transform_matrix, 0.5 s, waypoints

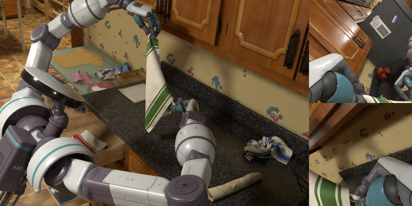R 685 -102 1160, -6 91 -41, 99 10 9, 0, tips 19 52 153, 30 64 155, 6 63 154. L 677 82 1451, 32 -35 -88, -28 85 -44, 0, tips 21 -49 154, 30 -64 155, 7 -61 154. Base. Camera -305 -1171 1957, 55 68 -47, 79 -60 6
right matrix: -0.119 0.991 -0.056 0.685 0.404 0.100 0.909 -0.102 0.907 0.085 -0.412 1.160; gripper: 0.000; thumb: 0.019 0.052 0.153; index: 0.030 0.064 0.155; middle: 0.006 0.063 0.154
left matrix: -0.905 -0.281 0.319 0.677 -0.388 0.853 -0.350 0.082 -0.174 -0.441 -0.881 1.451; gripper: 0.000; thumb: 0.021 -0.049 0.154; index: 0.030 -0.064 0.155; middle: 0.007 -0.061 0.154
base: 0.000 0.000 0.000

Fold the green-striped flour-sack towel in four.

right matrix: -0.183 0.983 0.027 0.675 0.547 0.078 0.833 -0.123 0.817 0.167 -0.552 1.168; thumb: 0.026 0.086 0.137; index: 0.028 0.039 0.144; middle: 0.007 0.053 0.149
left matrix: -0.843 -0.394 0.365 0.670 -0.513 0.793 -0.330 0.102 -0.160 -0.466 -0.870 1.422; thumb: 0.026 -0.086 0.138; index: 0.028 -0.040 0.144; middle: 0.007 -0.051 0.149
